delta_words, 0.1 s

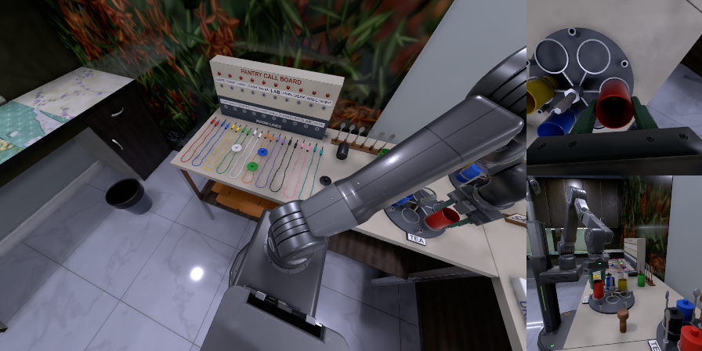R 645 592 233, 1 100 0, 24 0 -97, 52. Base. Camera 699, 0 82 57, 100 0 0

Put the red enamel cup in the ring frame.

R down 23 near 1 tipaway 0 close 12 B500500500
